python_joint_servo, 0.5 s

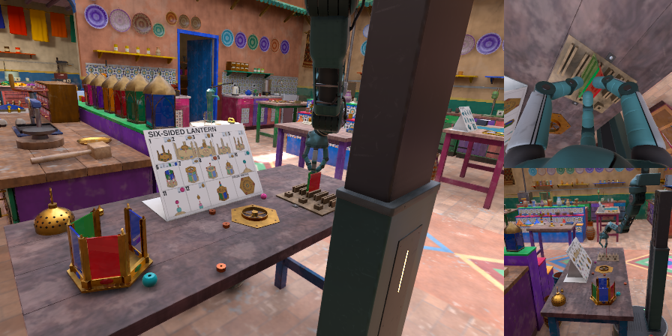R joints 63 29 64 37 -77 111, 359 -406 119, 0 0 -100, -100 -5 0, 18, tips 0 -17 152, 15 9 152, -15 9 153. Torso joints 799. Base. Camera -350 598 466, 70 -65 -29, -66 -75 6
arm.servo_j([1.100, 0.507, 1.115, 0.645, -1.346, 1.932])
arm.gripper.move(0.018)
arm.move_thumb(0.000, -0.017, 0.152)
arm.move_index(0.015, 0.009, 0.152)
arm.move_middle(-0.015, 0.009, 0.153)
torso.move(0.799)
base.move(0.000, 0.000, 0.000)

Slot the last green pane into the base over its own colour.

arm.servo_j([1.085, 0.521, 1.041, 0.651, -1.289, 1.906])
arm.move_thumb(0.000, -0.018, 0.152)
arm.move_index(0.015, 0.009, 0.153)
arm.move_middle(-0.015, 0.009, 0.152)
